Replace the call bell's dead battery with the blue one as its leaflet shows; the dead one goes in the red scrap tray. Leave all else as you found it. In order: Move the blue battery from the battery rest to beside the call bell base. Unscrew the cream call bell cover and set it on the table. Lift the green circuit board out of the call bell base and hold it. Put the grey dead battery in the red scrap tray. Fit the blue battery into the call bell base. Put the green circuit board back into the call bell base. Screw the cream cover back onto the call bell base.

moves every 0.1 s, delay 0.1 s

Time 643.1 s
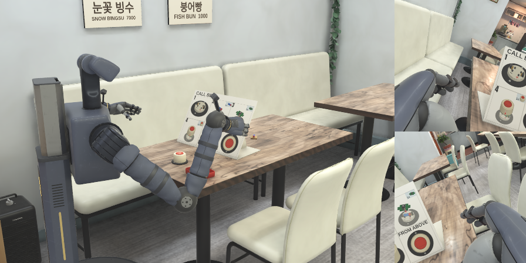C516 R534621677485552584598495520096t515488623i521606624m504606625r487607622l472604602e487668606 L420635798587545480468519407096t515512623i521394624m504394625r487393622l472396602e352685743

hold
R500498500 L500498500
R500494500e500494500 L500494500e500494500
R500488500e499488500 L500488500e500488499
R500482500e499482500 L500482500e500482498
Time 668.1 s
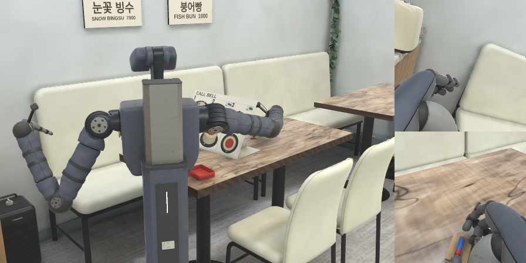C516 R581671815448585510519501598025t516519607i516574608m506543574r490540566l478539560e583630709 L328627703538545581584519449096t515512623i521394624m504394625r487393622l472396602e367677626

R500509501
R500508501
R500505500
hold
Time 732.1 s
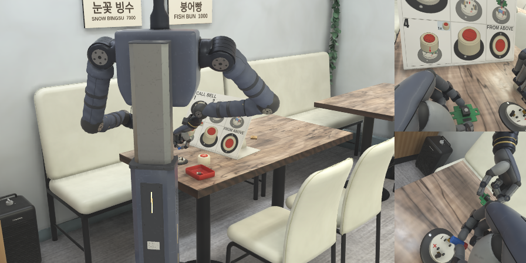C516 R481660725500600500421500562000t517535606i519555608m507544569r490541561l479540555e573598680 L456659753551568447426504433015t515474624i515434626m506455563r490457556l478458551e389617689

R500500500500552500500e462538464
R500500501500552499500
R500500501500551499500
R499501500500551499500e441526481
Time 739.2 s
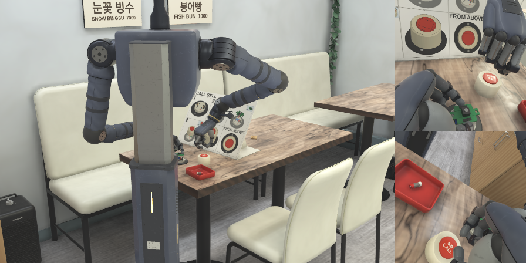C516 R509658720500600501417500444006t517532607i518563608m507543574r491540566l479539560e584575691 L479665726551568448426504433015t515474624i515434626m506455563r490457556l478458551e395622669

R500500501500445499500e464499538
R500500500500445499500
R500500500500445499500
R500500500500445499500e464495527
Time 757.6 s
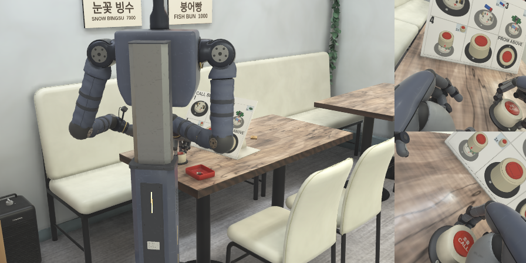C516 R480668725499600500547500588052t511513624i525579625m507580626r490543556l478542550e523624640 L446656744567557453443501418027t515483624i515424626m506457574r490460566l479461560e381618672

hold
R502500499499503499500t509530494
hold
Rt511531494
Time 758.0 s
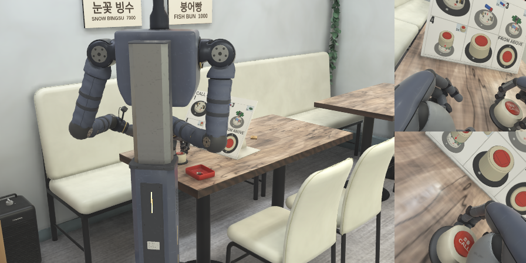C516 R479668725500600500559500581052t510513624i525578625m507581626r490543556l478542550e517623641 L446656744567557453443500418027t515483624i515424626m506457574r490460566l479461560e381618672

Rt505516498i498493499m499492498
Rt499500500i499500500m500499500
R502499499500501500500t500498500i500502500m500501500
Rt500498500i500503500m500503500
R501500499t500498500i500504500m500504500
Rt501493500i500507500m500508500r500499502l500499501
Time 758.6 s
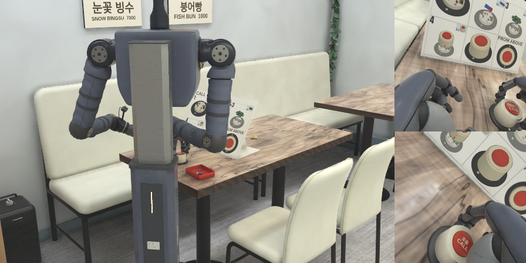C516 R480668725500600500560500580057t510510624i525581625m508582626r490543556l478542550e517623641 L446656744567557453443500418027t515483624i515424626m506457574r490460566l479461560e381618672

Rt503493500i499507500m499505500r500497503l501498505
Rt504496500r500498506l500499504
Rt504500500i499502500r500499504l501498504
Rl500499504
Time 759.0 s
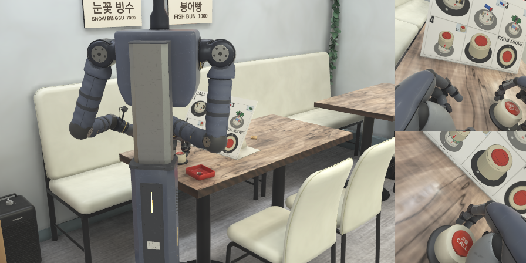C516 R480668725500600500560500580070t512504624i525588625m507589626r490540559l478540554e517623641 L446656744567557453443500418027t515483624i515424626m506457574r490460566l479461560e381618672

R500494500t501495500i499506500m500506500r500501504l501499504
R500483500t501495500l500500504
R501472498501500502500l501500502
R503465493504500505500r500500502l500500501e508500490
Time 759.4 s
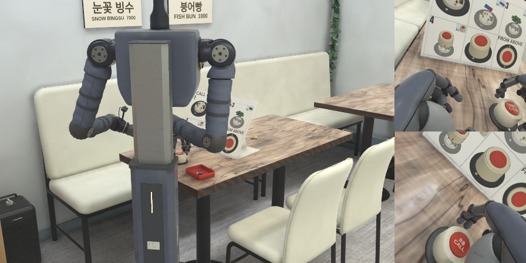C516 R480665725500600500560500580077t514501624i524593626m507593626r490541564l479539559e516623641 L446656744567557453443500418027t515483624i515424626m506457574r490460566l479461560e381618672

R507468487507500509500r500499501e521499484
R509478482509500512500r500499501e535497480
R510488480510500514500e541494475
R510494479510500515500e537489466
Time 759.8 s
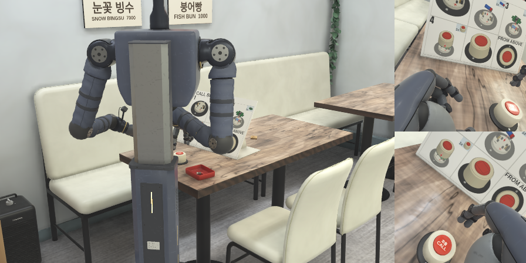C516 R482652720488599510560499580080t515500624i523594625m507594626r490540566l478539560e524623635 L446656744567557453443501418027t515483624i515424626m506457574r490460566l479461560e381618672

R509495480510500515500e531485460
R509495480510500514500
R510495480511500514500
R510496481511500515500
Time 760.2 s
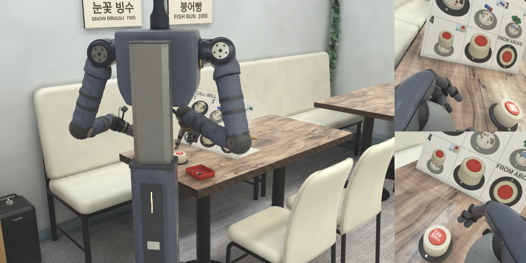C516 R485649712468591524560500580080t515500624i523594625m507594626r490540566l478539560e539617620 L446656744567557453443501418027t515483624i515424626m506457574r490460566l479461560e381618672

R510496481510500514500
R509496482510500514500
R507497484508500512500
R505498488506500508500
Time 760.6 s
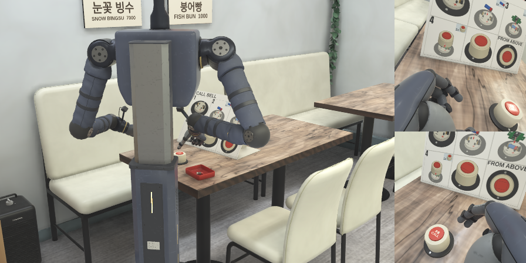C516 R489647705450578538560500580080t515500624i523594625m507595626r490540566l478539560e552606606 L446656744567557453443500418027t515483624i515424626m506457574r490460566l479461560e381618672

R503499493504500505500
hold
R500500500
hold
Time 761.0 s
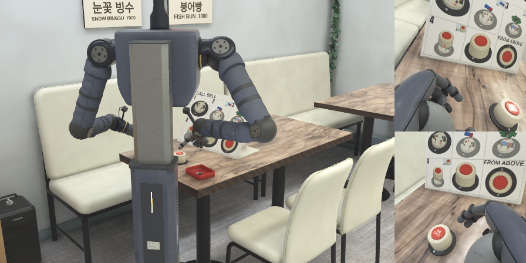C516 R490646701443571542560500580080t515500624i523594625m507595626r490540566l478539560e555601601 L446656744567557453443501418027t515483624i515424626m506457574r490460566l479461560e381618672

hold
hold
hold
hold
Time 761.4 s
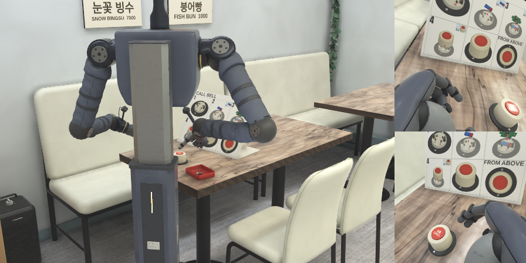C516 R490646701443571542560500580080t515500624i523594625m507594626r490540566l478539560e555601602 L446656744567557453443501418027t515483624i515424626m506457574r490460566l479461560e381618672

hold
hold
hold
hold
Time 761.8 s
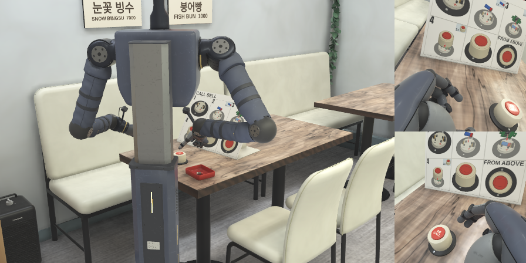C516 R490646701443571542560500580080t515500624i523594625m507594626r490540566l478539560e555601602 L446656744567557453443500418027t515483624i515424626m506457574r490460566l479461560e381618672

done
